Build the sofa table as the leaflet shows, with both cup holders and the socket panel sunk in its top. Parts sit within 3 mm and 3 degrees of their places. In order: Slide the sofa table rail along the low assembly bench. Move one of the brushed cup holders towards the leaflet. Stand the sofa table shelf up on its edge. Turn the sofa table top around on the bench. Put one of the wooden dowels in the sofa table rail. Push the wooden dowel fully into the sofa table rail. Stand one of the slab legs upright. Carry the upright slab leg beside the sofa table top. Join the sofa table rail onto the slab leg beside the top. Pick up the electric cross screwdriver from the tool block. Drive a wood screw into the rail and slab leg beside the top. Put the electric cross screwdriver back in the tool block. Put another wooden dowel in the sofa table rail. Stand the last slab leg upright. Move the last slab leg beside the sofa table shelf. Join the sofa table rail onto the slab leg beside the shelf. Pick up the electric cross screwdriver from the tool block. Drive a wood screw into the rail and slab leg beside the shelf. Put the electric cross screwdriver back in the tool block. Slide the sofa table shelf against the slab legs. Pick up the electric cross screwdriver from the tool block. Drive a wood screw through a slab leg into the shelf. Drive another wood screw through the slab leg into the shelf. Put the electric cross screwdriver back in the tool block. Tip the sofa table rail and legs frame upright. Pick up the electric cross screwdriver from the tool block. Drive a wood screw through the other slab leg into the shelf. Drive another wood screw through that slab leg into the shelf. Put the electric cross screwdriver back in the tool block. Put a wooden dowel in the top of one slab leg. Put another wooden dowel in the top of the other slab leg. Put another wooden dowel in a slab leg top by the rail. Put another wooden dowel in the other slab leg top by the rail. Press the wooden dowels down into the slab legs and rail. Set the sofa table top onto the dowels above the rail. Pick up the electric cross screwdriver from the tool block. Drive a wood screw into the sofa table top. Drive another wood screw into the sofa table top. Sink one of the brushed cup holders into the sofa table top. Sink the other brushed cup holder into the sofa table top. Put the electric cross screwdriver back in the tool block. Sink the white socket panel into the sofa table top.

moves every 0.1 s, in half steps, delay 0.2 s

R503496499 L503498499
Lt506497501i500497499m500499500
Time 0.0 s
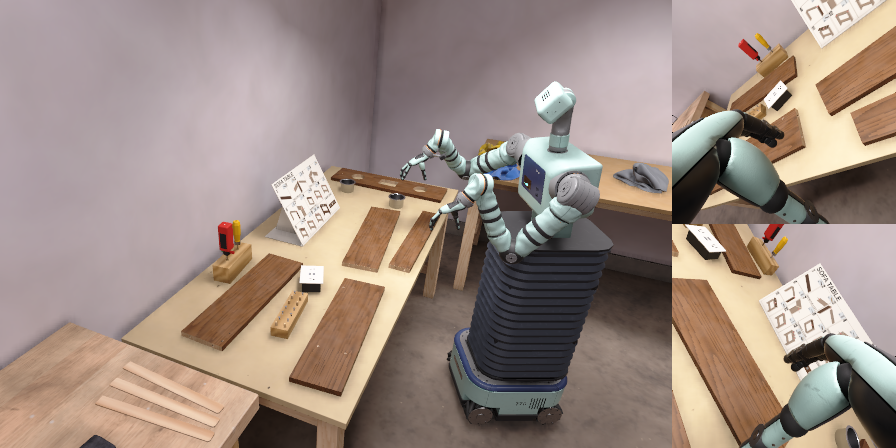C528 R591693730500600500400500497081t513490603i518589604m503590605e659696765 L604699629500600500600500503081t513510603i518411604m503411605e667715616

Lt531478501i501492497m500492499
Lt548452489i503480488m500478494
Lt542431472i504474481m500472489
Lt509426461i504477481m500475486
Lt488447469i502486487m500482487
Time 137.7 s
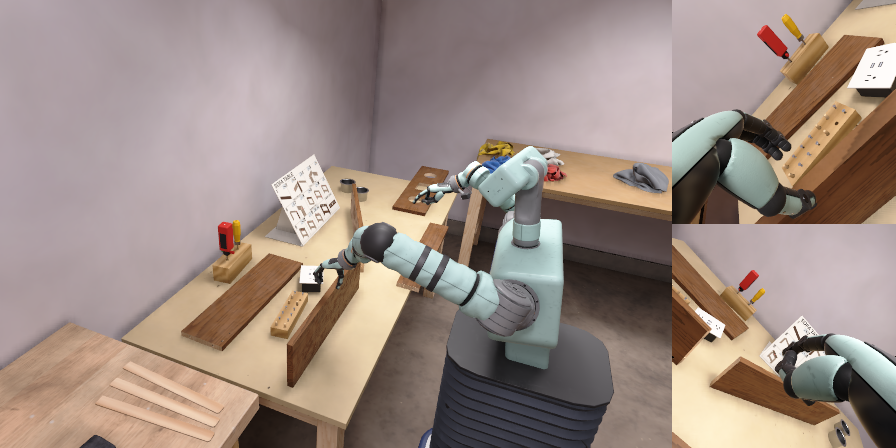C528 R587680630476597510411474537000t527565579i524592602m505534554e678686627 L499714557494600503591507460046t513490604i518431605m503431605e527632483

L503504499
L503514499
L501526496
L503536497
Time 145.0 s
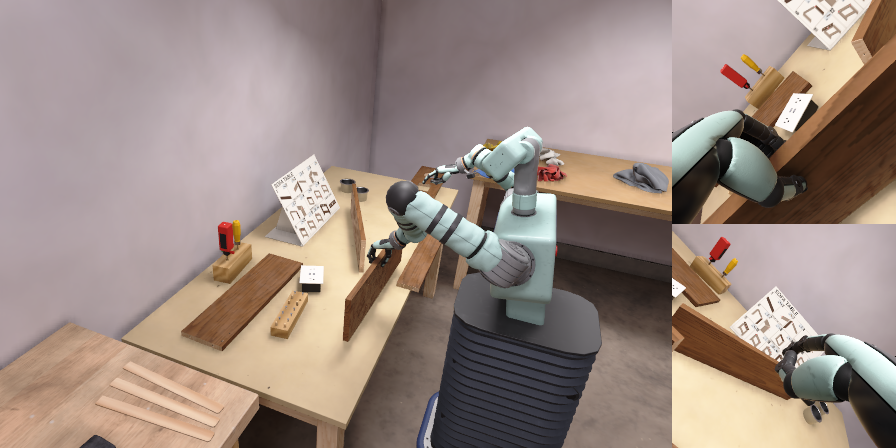C528 R605680679477597510411475537000t527565579i524592602m505534554e695686676 L543717596494600503591507460014t512475604i519449605m504449606e547625533

B505432499
B505430499
B505429499
B505428499
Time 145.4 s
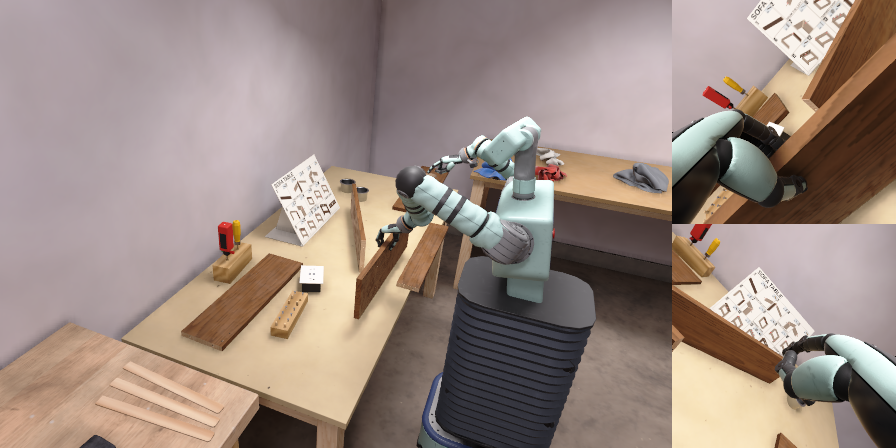C528 R615680707477597510411474537000t527565579i524592602m505534554e705686704 L553717625494600503591507459014t512475604i519449605m504449606e557625562

B504428499
Lt503480493m500508496 B504429499
B505429499
B505429499
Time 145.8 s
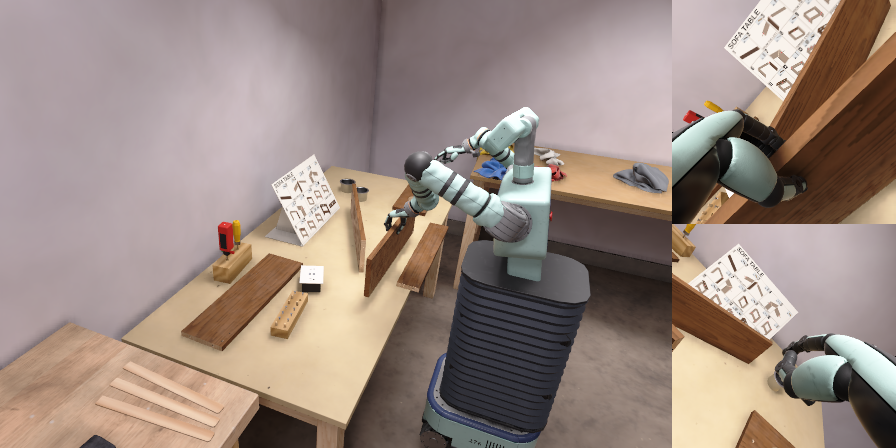C528 R626680738477597510411475538000t527565579i524592602m505534554e717686734 L564717656494600503591507459014t512475604i519449605m504449606e568625592

B505430499
B504432499
B504434499
B504436499
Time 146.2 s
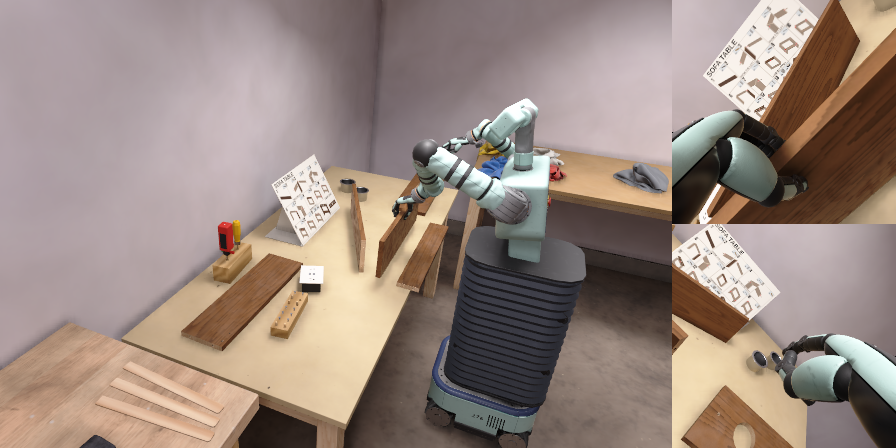C528 R637680768477597510411475538000t527565579i524592602m505534554e728686765 L574717686494600503591507459014t513475604i519449605m503449605e578625623

B504438499
L501492496 B504441499
B504444500
B504448500
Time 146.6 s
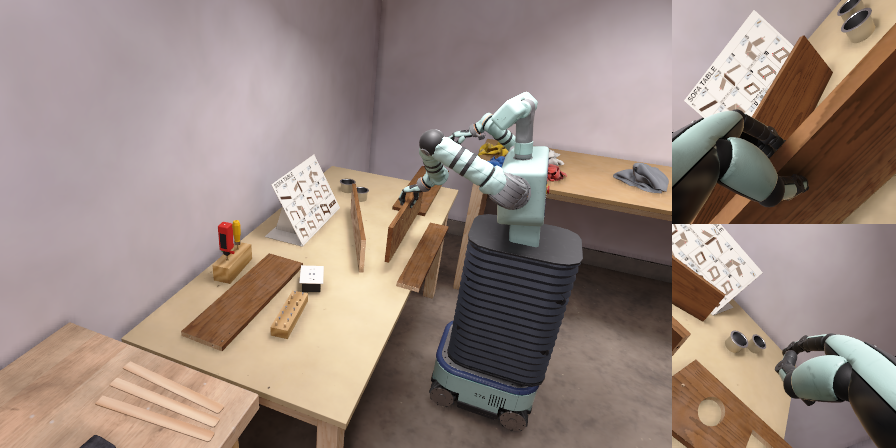C528 R648680796477597510411475538000t527565579i524592602m505534554e738686792 L585717714494600503591507459014t514476604i519449605m503449605e588625650

B503452499
B503456499
B503460500
B502464500
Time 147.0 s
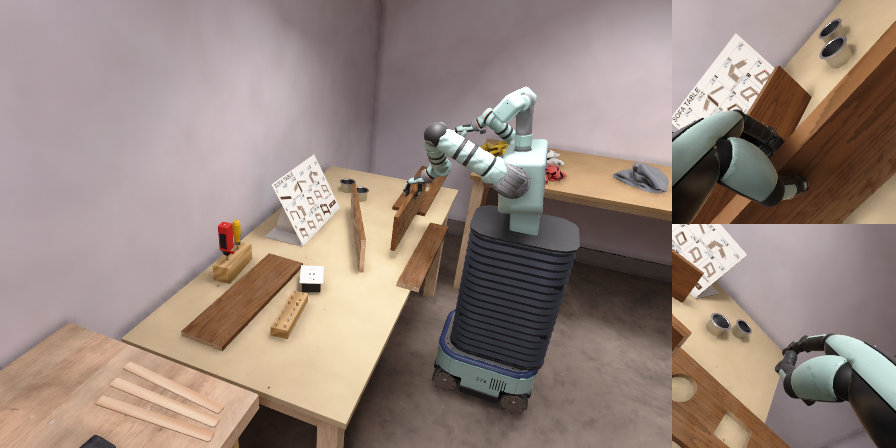C528 R656680818477597510411475538000t527565579i524592602m505534554e746686814 L593717737494600503591507458014t514476604i519449605m503449605e596625673

B502469499
B502474499
B501479500
Lt500479493 B501484500
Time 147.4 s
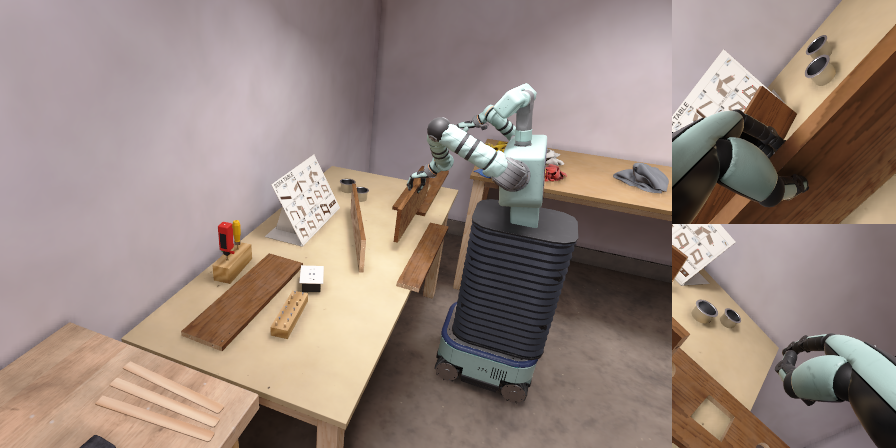C528 R662680834477597510411475539000t527565579i524592602m505534554e752686829 L599717752494600503591507458014t514476604i519449605m503449605e602625688

B501489500
hold
hold
hold
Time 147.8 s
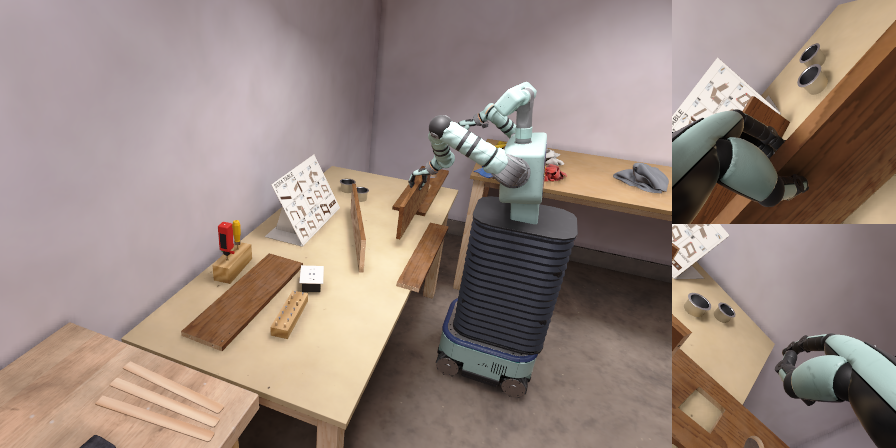C528 R664680841477597510411475539000t527565579i524592602m505534554e755685836 L601717759494600503591507458014t513476604i519449605m503449605e604625695

hold
hold
hold
L503486499
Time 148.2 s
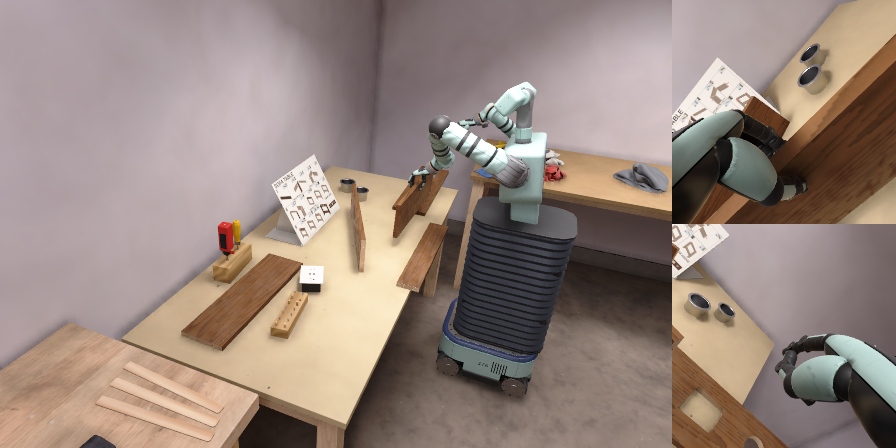C528 R664679840477597510411475538000t527565579i524592602m505534554e755686836 L601717759494600503591507458014t512476605i519450605m503449605e604625696

L501478496
L502470494
L501462496
L503452499
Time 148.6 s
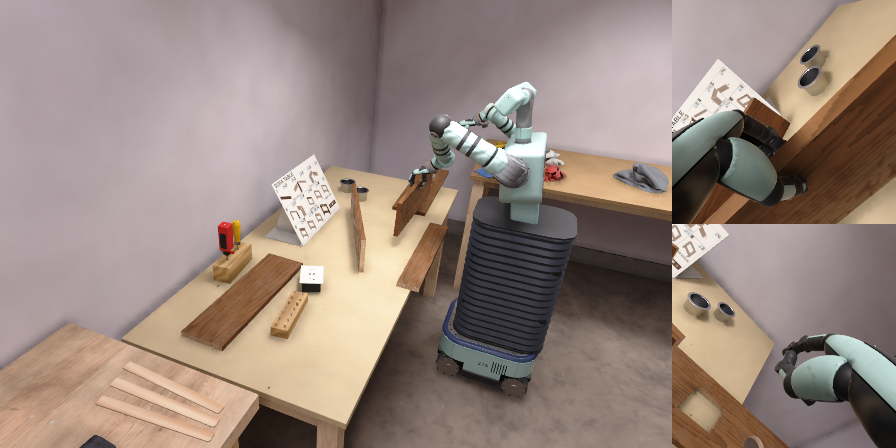C528 R664680841477597510411475539000t527565579i524592602m505534554e755686836 L601715759494600503591507458014t512476605i519449605m503449605e605624695

L503444497
L503434497
L501426498
L501426498500502500500
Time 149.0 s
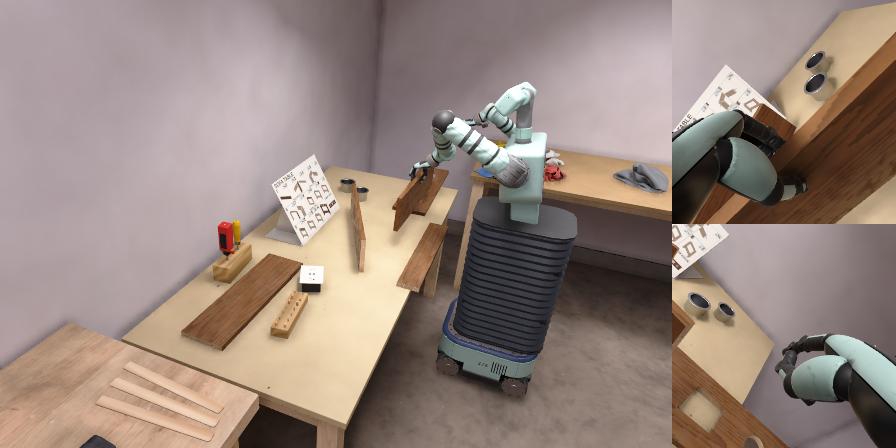C528 R664680841477597510411475539000t527565579i524592602m505534554e755686836 L601707759494600503591507458014t512476605i519450605m503449605e607618692

L501430498500504500500t503479492
L497438501500508500500
L495448503500512500500
L494458504500516500500
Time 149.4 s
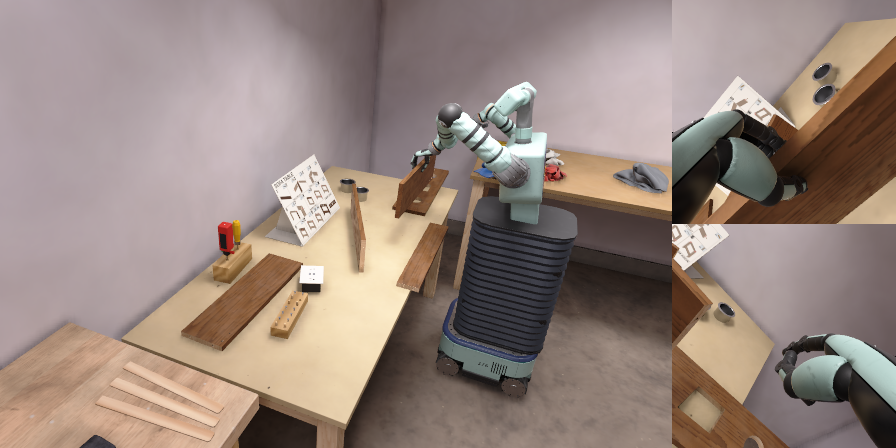C528 R664680841477597510411475539000t527565579i524592602m505534554e755686836 L601692759494600503590507457014t512476605i519450605m503449605e610610685

L492466506500520500500
L491476508500526500500
L489482507502528501500
L489488507502530501500
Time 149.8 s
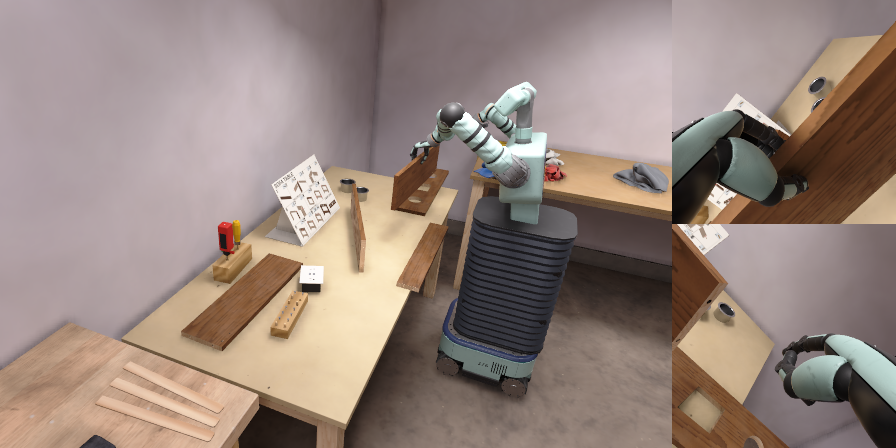C528 R664680841477597510411475539000t527565579i524592602m505534554e755686836 L599684761495600504584506446014t514475604i519449605m503449605e609609679

L489492509500532500500
L488492511500532500500e485522489
L490494511500530500500e485522489
L491492510502530501500e482528490
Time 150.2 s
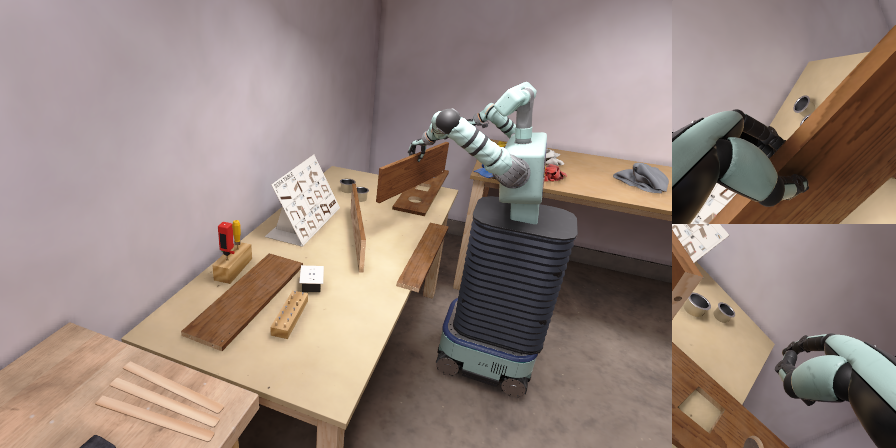C528 R664680841477597510411475539000t527565579i524592602m505534554e755686836 L597683764495600505569507428014t514475604i519449605m503449605e605614675

L489492509502532501500e484526491
L489492509501532498500e487524496
L489492509501532498500e486526498
L489492509500532500500
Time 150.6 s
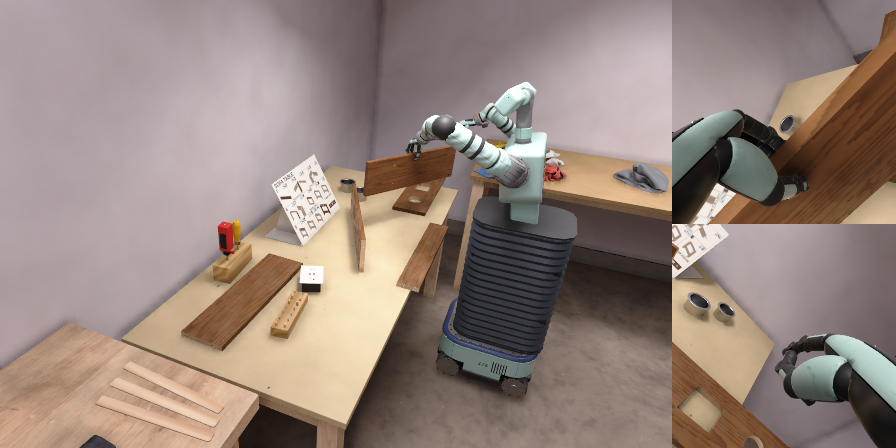C528 R664680841477597510411475539000t527565579i524592602m505534554e755686836 L594683767496600506550507413014t514475604i519449605m503449605e602619672

L489492509500532500500t500479493i498513495m501507497
L491492510502532501500
L491492510502532501500
L489494509500532500500
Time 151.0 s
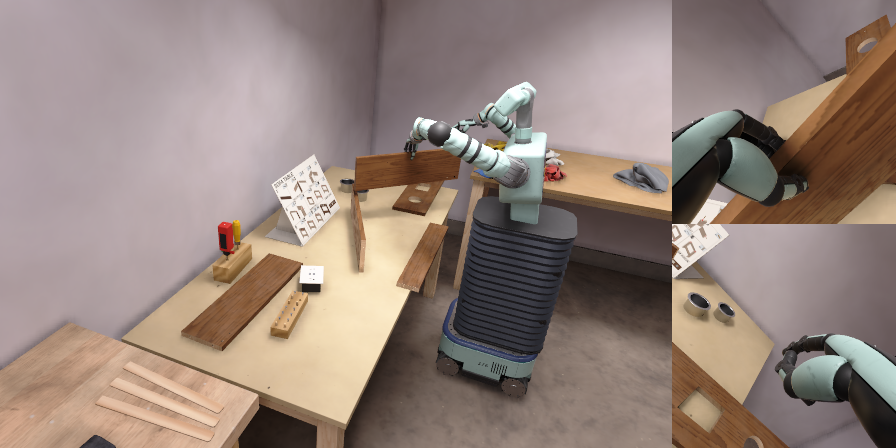C528 R664680841477597510411475539000t527565579i524592602m505534554e755686836 L591683769499600505530506405014t514475604i518449605m503449605e598626672

L488492511500532500500
L490492511500532500500
L491492510500530500500
L491492510502530501500
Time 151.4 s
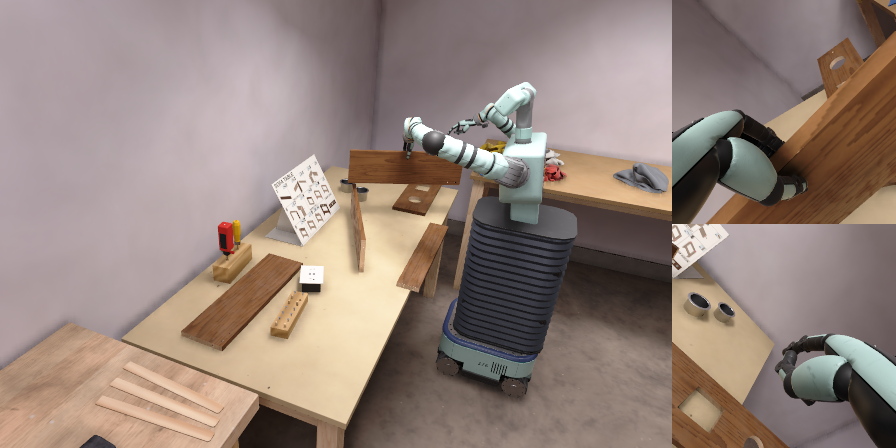C528 R664680841477597510411475539000t527565579i524592602m505534554e755686836 L588683773501600506502506400014t512475605i517449605m504449605e595635674

L491492508502530501500
L491492508500526500500
L492492506499522502500
L495492503499518502500
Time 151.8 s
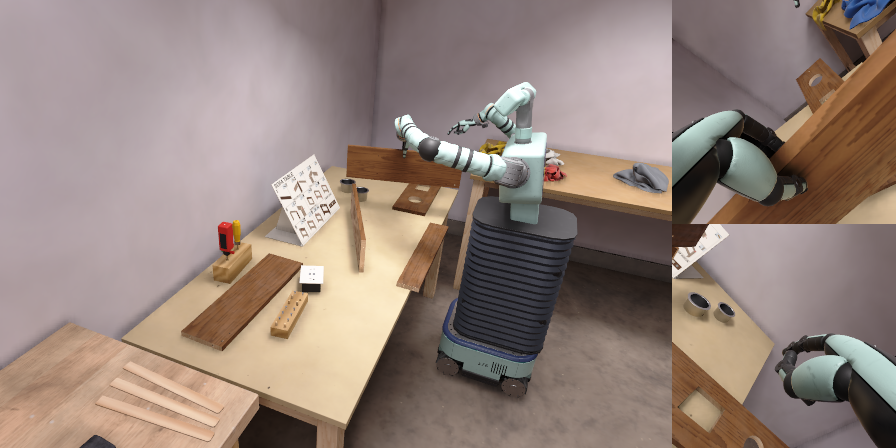C528 R664680841477597510411475539000t527565579i524592602m505534554e755686836 L585683775502600506479506403014t512475605i517449605m504449605e594643679

L497492503500514500500
L499492502502508501500
L501492498500506500500
L501492496
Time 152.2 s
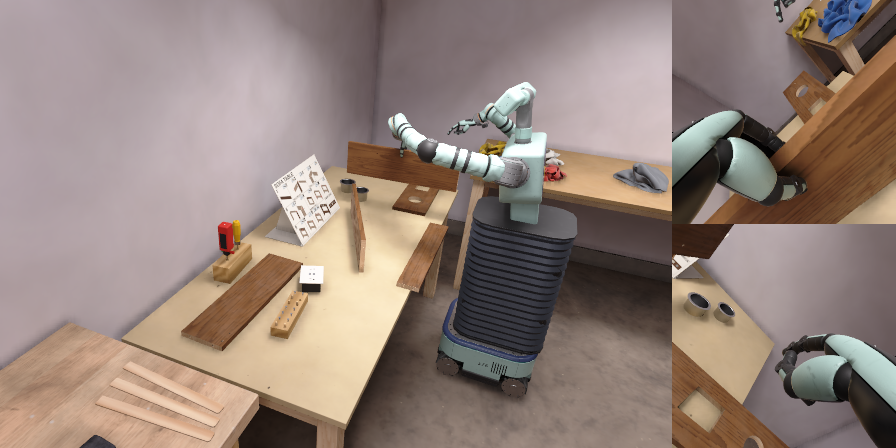C528 R664680841477597510411475539000t527565579i524592602m505534554e755686836 L583683777503600505464505407014t512476605i517450605m504449605e594646685

Lt503479492i500512495
hold
hold
L501498496
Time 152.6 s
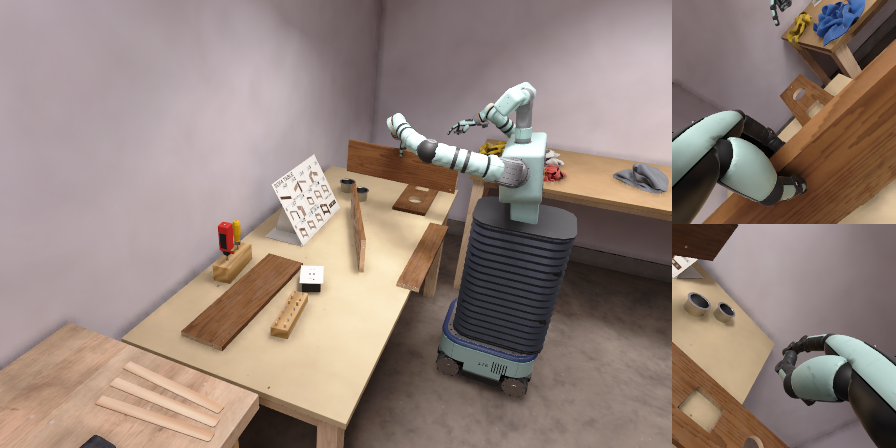C528 R664680841477597510411475539000t527565579i524592602m505534554e755686836 L583683778503600505462505408014t512476605i517450605m504449605e594647686

L501508496
L502522494e498512499
L504534495e499516497
L502546494502498501500e496528499
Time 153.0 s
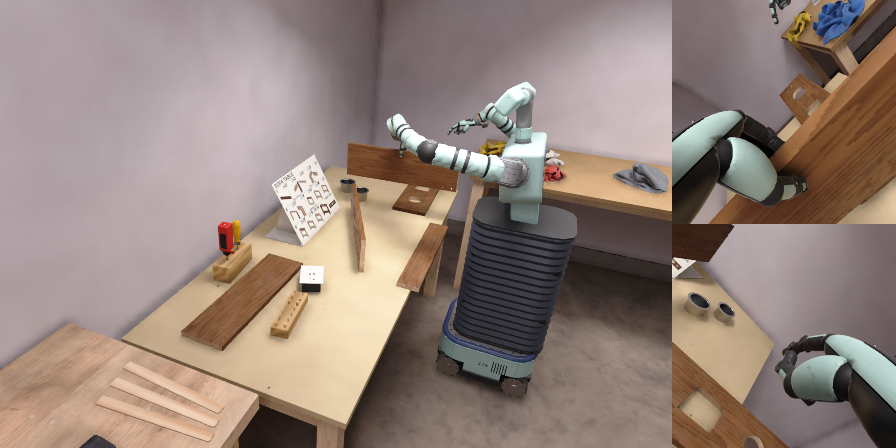C528 R664680841477597510411475539000t527565579i524592602m505534554e755686836 L583685778503600504462505408014t513475605i517449605m504449605e594648686

L502552494e496536499
L504556495501500498500e497538501
L504556495e499536504
L502556494e499536502
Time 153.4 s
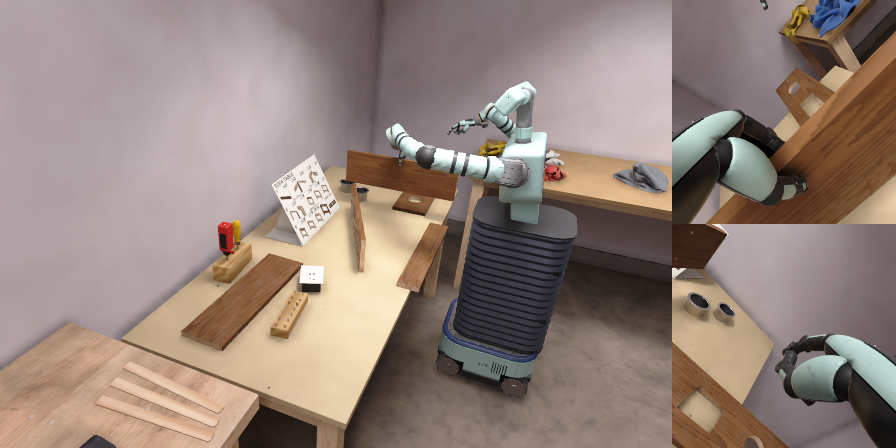C528 R664680841477597510411474539000t527565579i524592602m505534554e755686836 L583696777503600505463506407014t513475605i517449605m504449605e593653685

L502552494e501534503
L502546494503498499500e501532503
L502538494e503528503
L504526495e503520505
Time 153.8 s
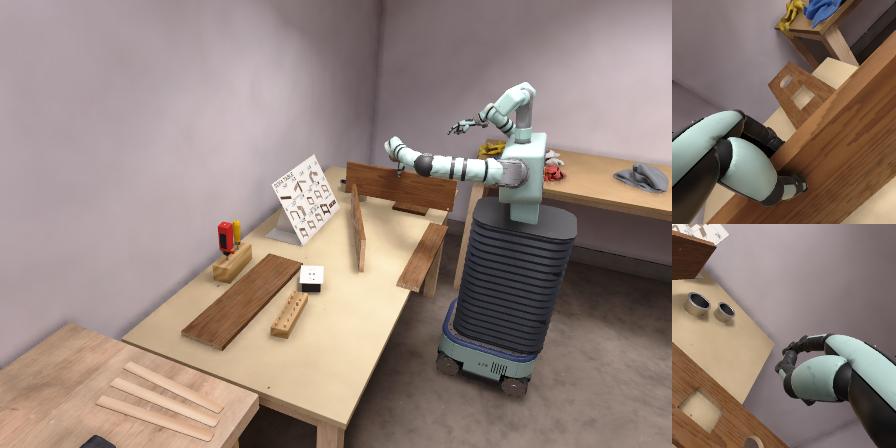C528 R664680841477597510411475539000t527565579i524592602m505534554e755686836 L583711777504600505463506407014t513475605i517449605m504449605e593662685

L503512497
hold
hold
hold
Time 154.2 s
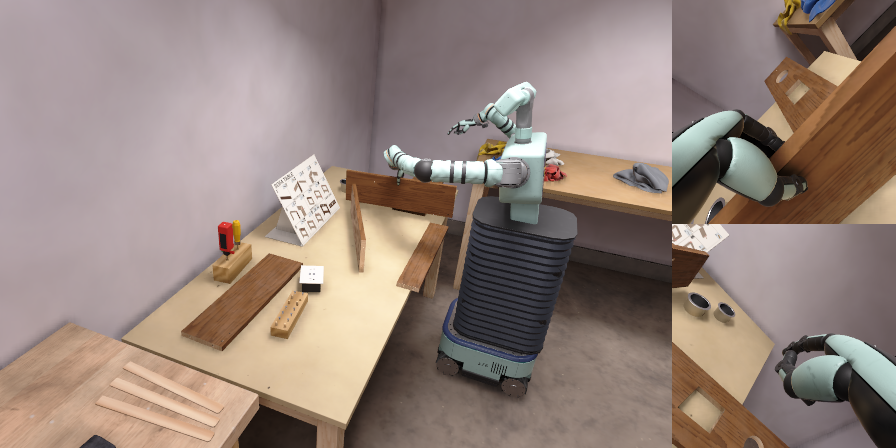C528 R664680841477597510411475539000t527565579i524592602m505534554e755686836 L583719776505600506463507407014t513475605i517449605m504449605e593666685

hold
hold
hold
hold
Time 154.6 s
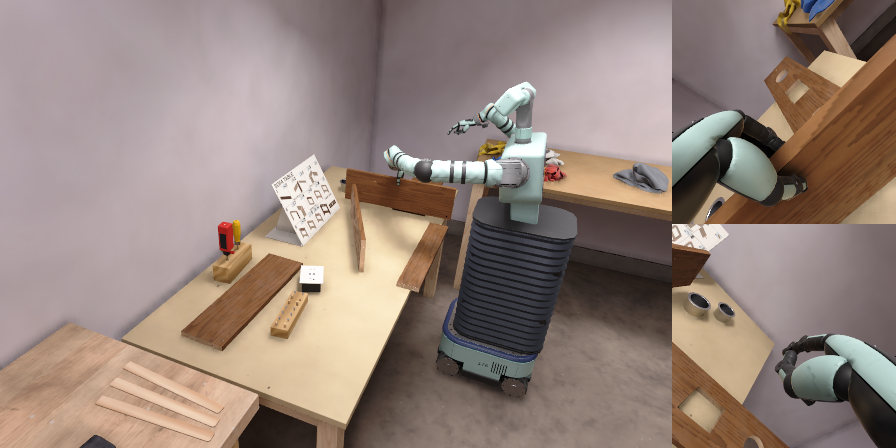C528 R664680841477597510411475539000t527565579i524592602m505534554e755686836 L583719777505600506463507407014t513475605i517449605m504449605e593666685

hold
L502490494
L499490491498502499500
L497492489498504499500
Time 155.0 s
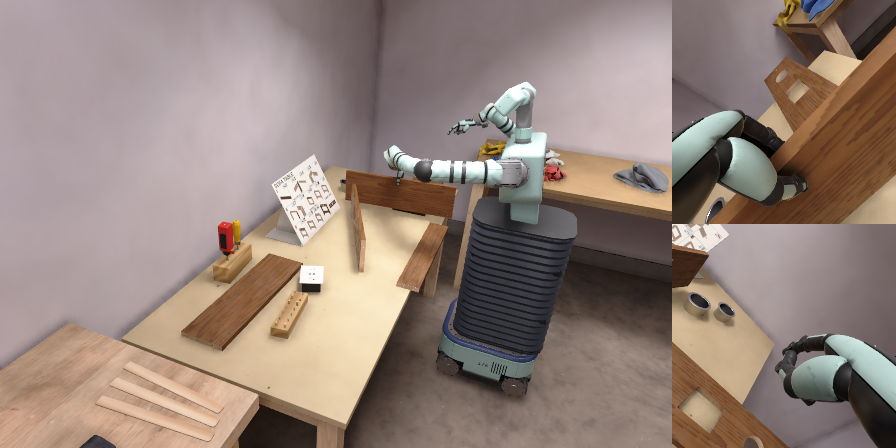C528 R664680841477597510411475539000t527565579i524592602m505534554e755686836 L583719777505600506463507407014t513475605i517449605m504449605e593666685

L498492487499506502500
L497492489
L499492491498502499500
L500492494
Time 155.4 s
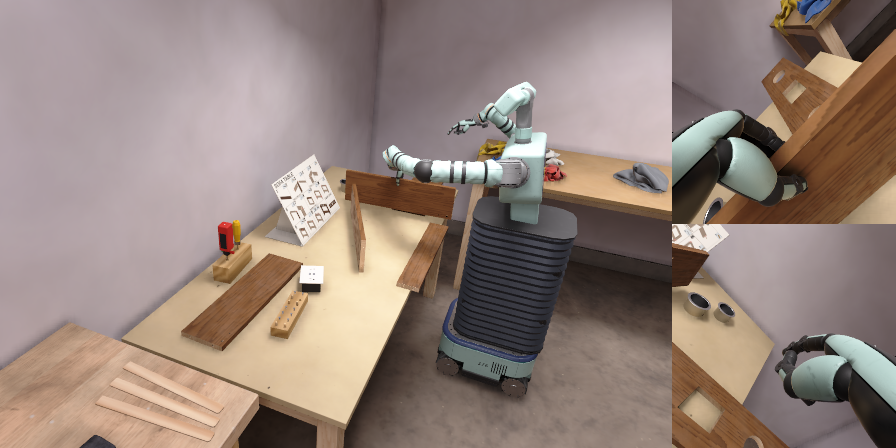C528 R664680841477597510411475539000t527565579i524592602m505534554e755686836 L582718775505600505461506408014t513475605i517449605m504449605e593666684

hold
hold
L503496497
L503502497
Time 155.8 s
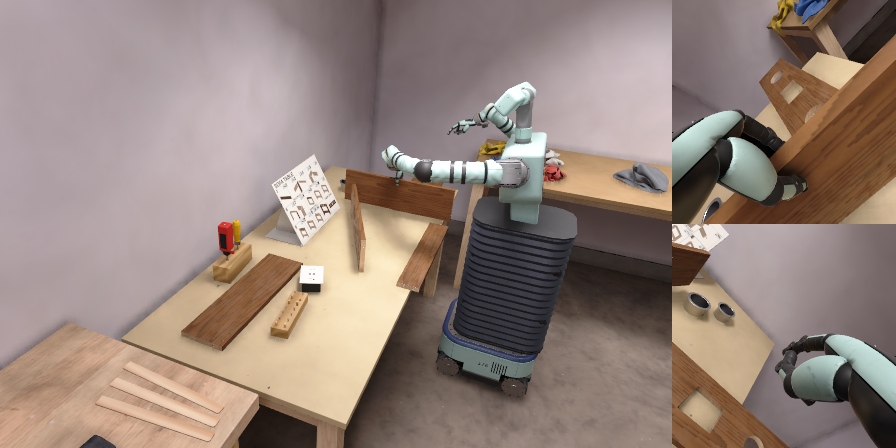C528 R664680841477597510411475539000t527565579i524592602m505534554e755686836 L582719774505600504460506409014t513475605i517449605m504449605e593666684

L501510496
L501516496
L501518496
L503516497
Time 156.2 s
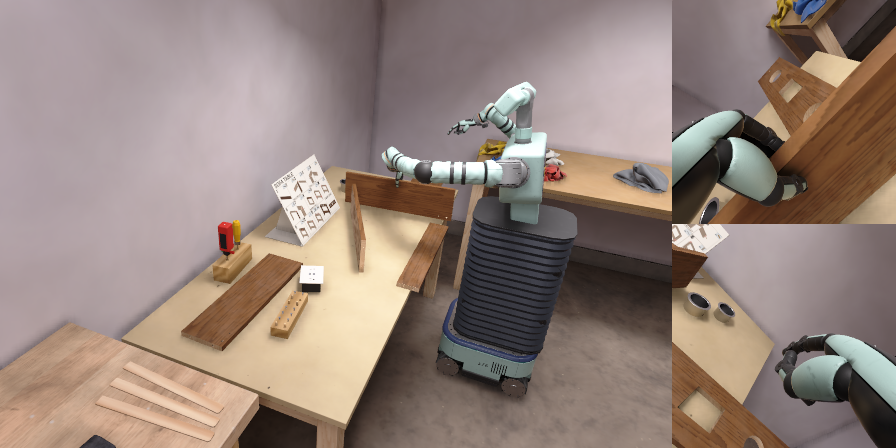C528 R664680841477597510411475539000t527565579i524592602m505534554e755686836 L582721774505600504460506409014t513475605i517449605m504449605e593668684

L503514497
L503510497
L503502497
L501496496
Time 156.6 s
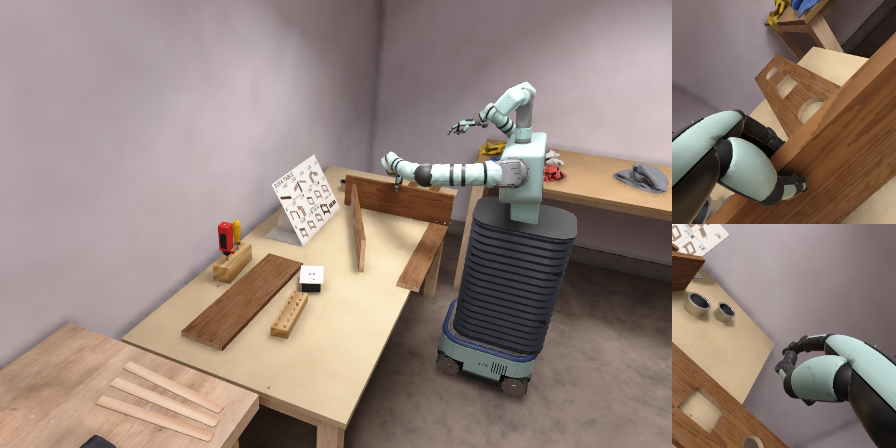C528 R664680841477597510411475539000t527565579i524592602m505534554e755686836 L582727774505600504460506408014t513475605i517449605m504449605e594672685

L501494496
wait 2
L501498496t501489497i500506498m500503499
Lt499500500i500501500m500501500
Lt500501500i500499500m500499500
L501498498501498498500t500501500i500498500m500498500
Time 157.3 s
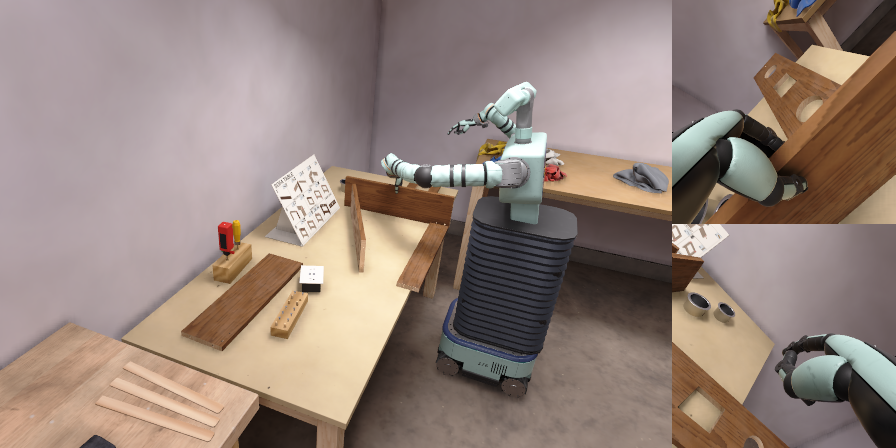C528 R664680841477597510411475539000t527565579i524592602m505534554e755686836 L582728774505600504460506408014t513475605i517449605m504449605e594673685

Lt500501500i500498500m500497500
Lt500502500i500497500m500497500
Lt500505500i500495500m500494500
L503496497t500504500i500495500
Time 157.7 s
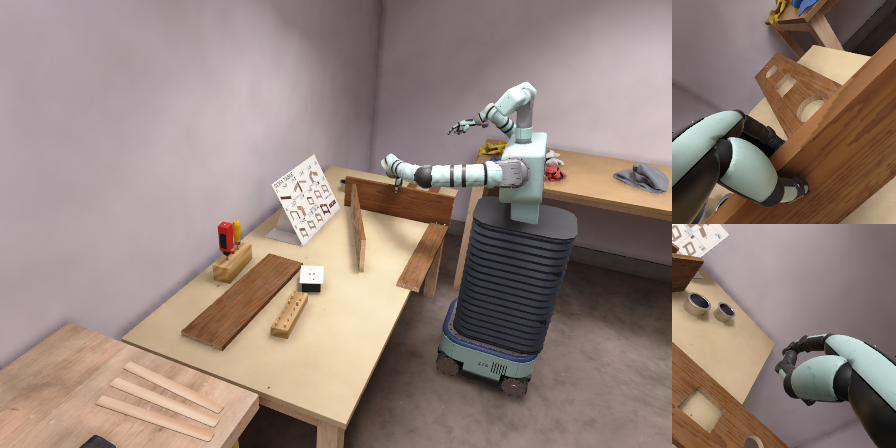C528 R664680841477597510411474539000t527565579i524592602m505534554e755686836 L582728774506600504461506408019t513478605i517447605m504447606e594673685

Lt500501500
hold
hold
hold
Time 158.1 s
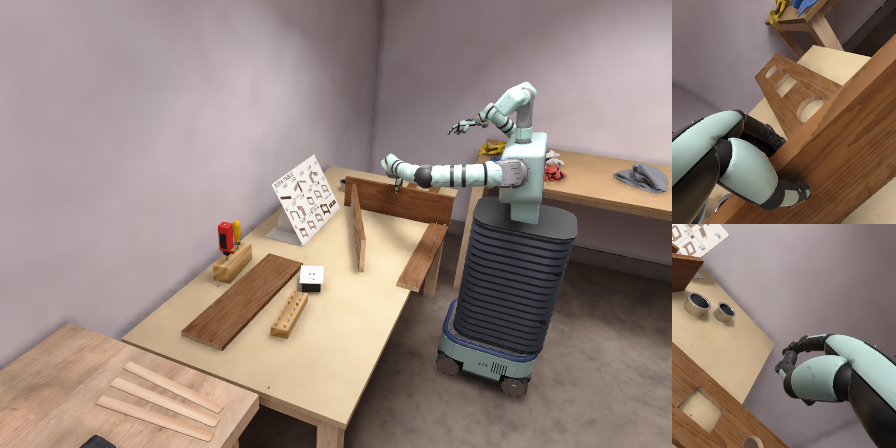C528 R664680841477597510411475539000t527565579i524592602m505534554e755686836 L582728774506600504461506408027t513481605i517441605m504441606e594673685

hold
Lt500501500i501498500m500499500
Lt500507500i501493500m500493500
Lt500509500i500491500m500491500
hold
Li500496500
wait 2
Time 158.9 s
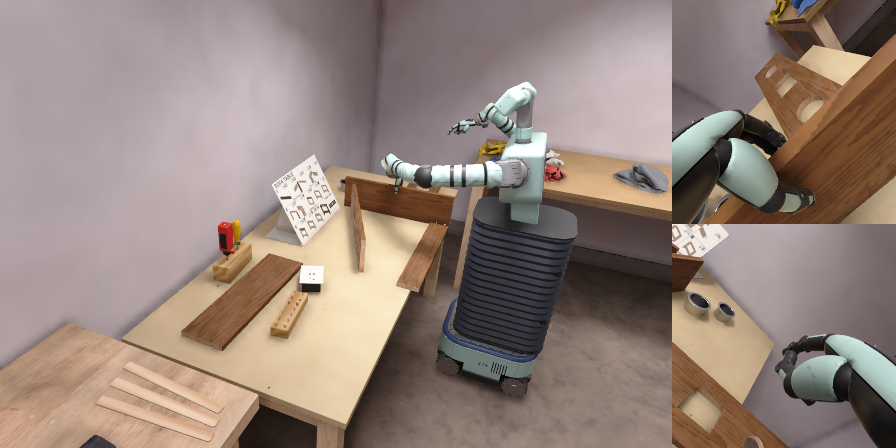C528 R664680841477597510411474539000t527565579i524592602m505534554e755686836 L582728774506600504461506408043t512488605i518433605m504433606e594673685

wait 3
L501490496
L501480496
L503466499
L503454499e496472501
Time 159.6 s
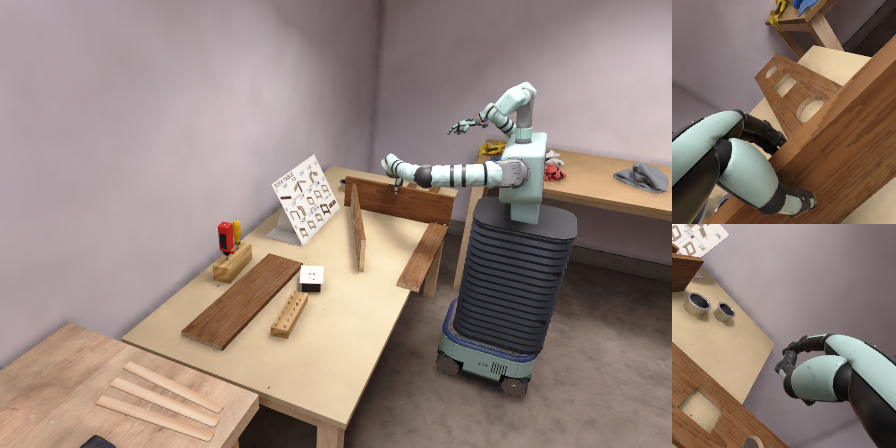C528 R664680841477597510411474539000t527565579i524592602m505534554e755686836 L582727774506600504461506408046t512490605i518431605m504432606e594672685

L501450498e496468501
L501452498
L503462497
L503476497
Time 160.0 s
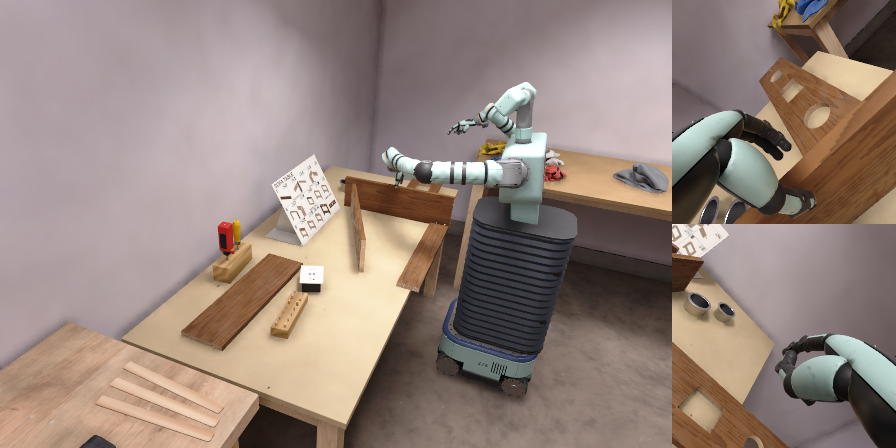C528 R664680841477597510411474539000t527565579i524592602m505534554e755686836 L582719774506600504461506408046t512490605i518431605m504432606e593667684

L501486496
hold
hold
L501498498
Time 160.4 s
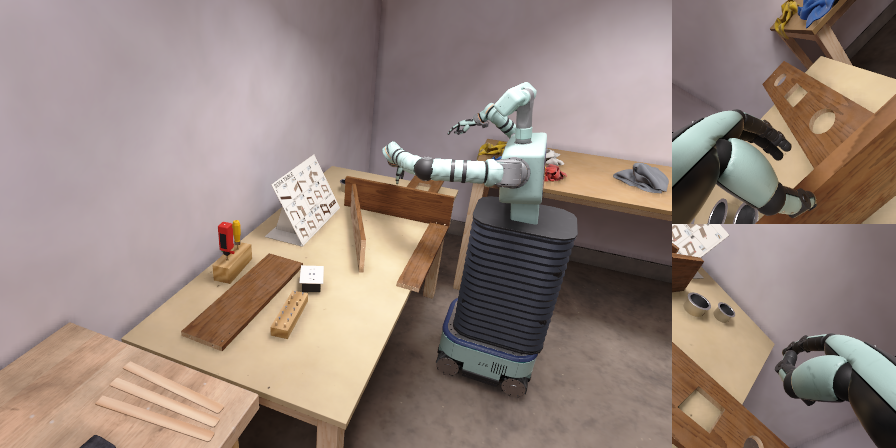C528 R664680841477597510411474539000t527565579i524592602m505534554e755686836 L582714774506600504461506408046t512490605i518431605m504432606e593664683

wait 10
Rt491490512i493485504
Rt487476521i493475504
Rt488467521i496478504
Rt493466514i500474498
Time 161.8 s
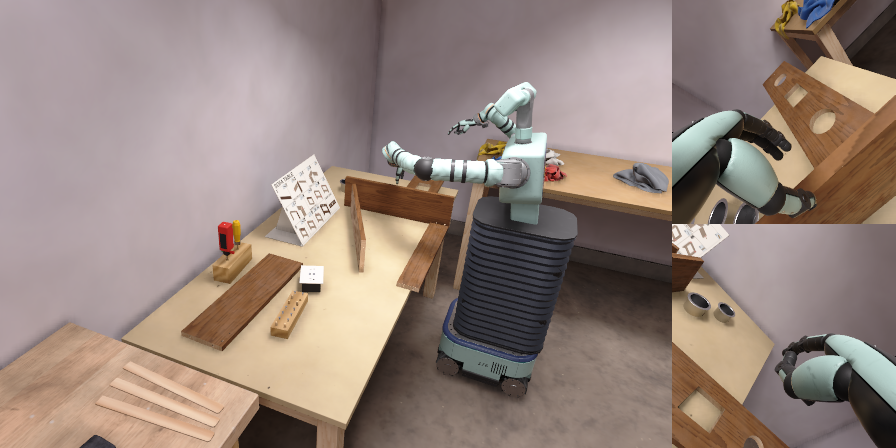C528 R664680841477597510411474539000t526564582i523589603m505534554e755686836 L582714774506600504461506408046t512490605i518431605m504432606e593664683

Rt497458508i500475495
Rt498454501i499475493
Rt499464497i498478489
Rt499478495i498480487
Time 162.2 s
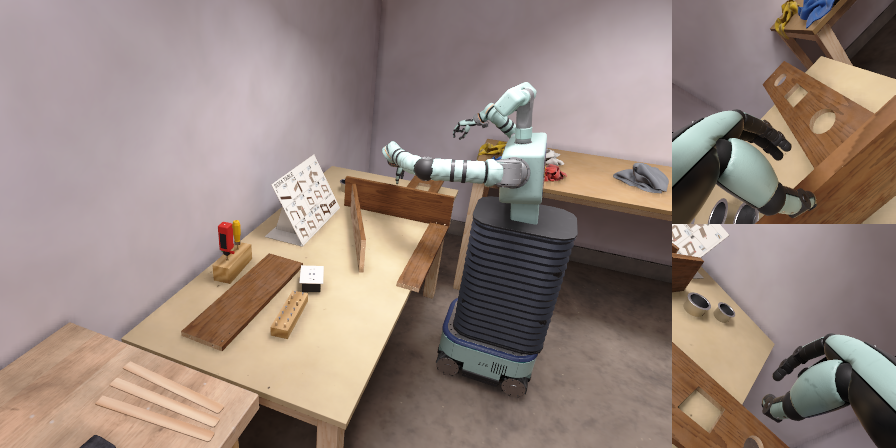C528 R664680841477597510411474539008t514523605i519555604m505534554e755686836 L582714774506600504461506408046t512490605i518431605m504432606e593664683

Ri498486488
Ri499492490
Ri500496492
Ri500498493
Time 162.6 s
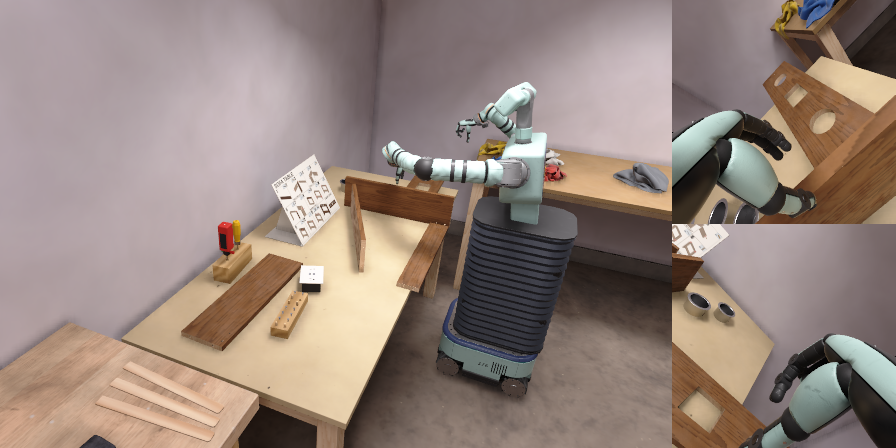C528 R664680841477597510411474539031t513488602i516529590m505534554e755686836 L582714774506600504461506408046t512490605i518431605m504432606e593664683

Ri500499493
Ri500500493 B496507500
Ri500500493 B489518500
Ri500501493 B481530500
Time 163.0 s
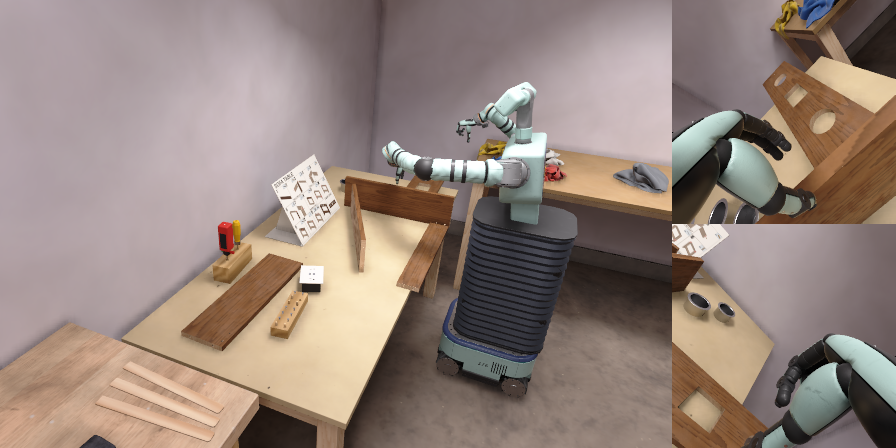C528 R664680841477597510411474539031t513486602i516525580m505534554e755686836 L582714774506600504461506408046t512490605i518431605m504432606e593664683

Ri500501493 B476539500
Ri500502493 B472545500
Ri500502493 B471548500
Ri500503493 B472546501
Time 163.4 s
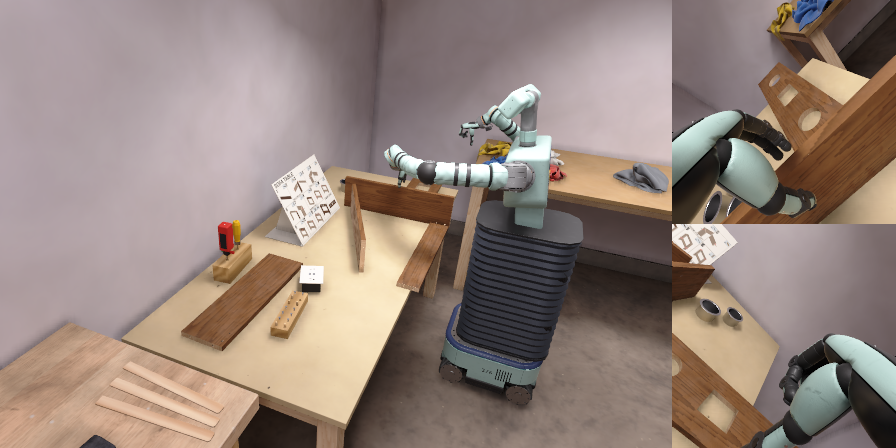C528 R666680827477597510411474539031t513486602i516525570m505534554e757685822 L584714760506600504461506408046t512490605i518431605m504432606e594664668

Ri500503494 B475540501
Ri501504494 B481531500
Ri501504495 B488520500
Ri501504495
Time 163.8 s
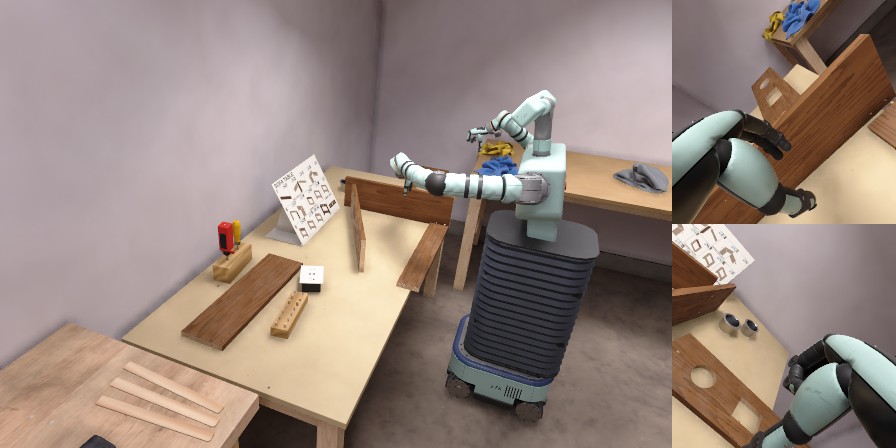C528 R669679802477597511411474538033t513486602i516529561m505534554e760686799 L587713735506600505461507408046t512490605i518431605m504432606e598664646

Ri500504496
hold
Ri500501499
hold
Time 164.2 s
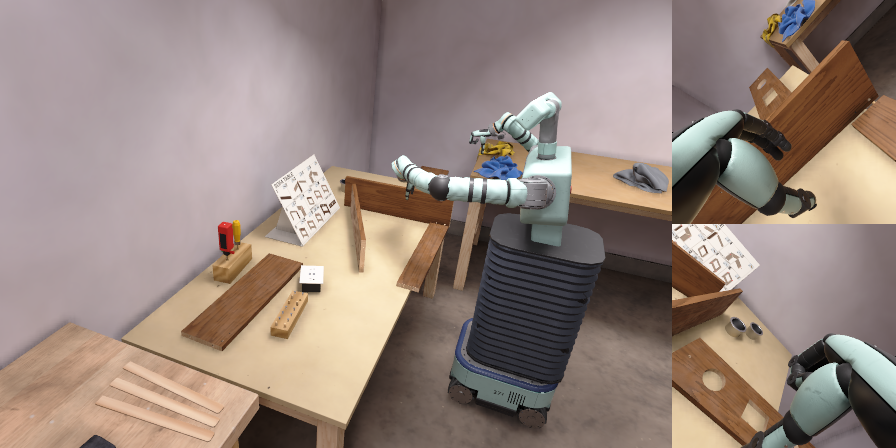C528 R670679797477597510411475538035t513486602i517534554m505534554e760686793 L587714730506600505461507408046t512490605i518431605m504432606e599664640

hold
hold
hold
hold
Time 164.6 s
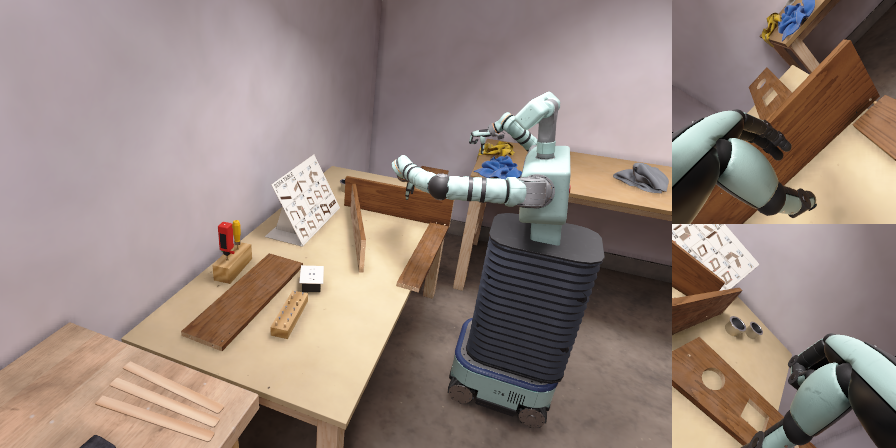C528 R670679797477597510411474538036t513486602i517535553m505534554e760686793 L588713730506600504461506408046t512490605i518431605m504432606e599664640

R501500496500498500500 L506500496499498497500t500501500i500499500m500499500
R501504492500496500500 L511504493498496493500
R499508489500492500500 L518510491495492488500
R497514489500488500500 L525514489490488484500
